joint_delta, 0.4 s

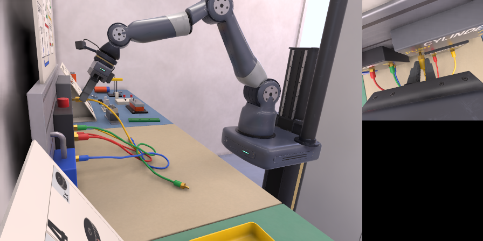R joints 9 44 61 6 45 -12, 715 -87 1058, 50 -1 -86, -1 -100 0, 14. Torso joints 532. Base. Camera 755 705 1209, -42 -86 -27, -90 42 7

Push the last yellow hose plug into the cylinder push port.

R498529451498512505487 B500500500
